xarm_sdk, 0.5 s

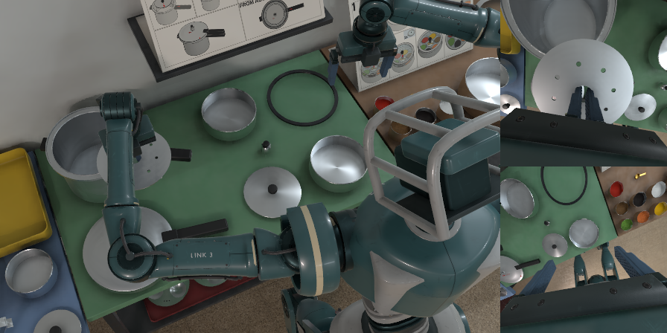R 417 6 365, 0 0 -100, 0 -100 0, 110. L 389 532 226, 7 3 -100, 24 -97 -1, 8. Base. Camera -327 403 1307, 51 -10 -86, -20 -98 0
right.set_servo_cartesian([416.6, 6.2, 365.0, -180.0, 0.0, 0.0])
right.set_gripper_position(850)
left.set_servo_cartesian([389.3, 532.2, 225.5, -179.3, -4.5, 13.9])
left.set_gripper_position(65)
base.move(0.0, 0.0, 0.0)

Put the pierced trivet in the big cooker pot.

right.set_servo_cartesian([416.4, 6.3, 365.1, -180.0, 0.0, 0.0])
left.set_servo_cartesian([389.1, 532.2, 225.8, -179.3, -4.5, 13.9])
left.set_gripper_position(93)
base.move(-4.2, 21.1, -0.4)
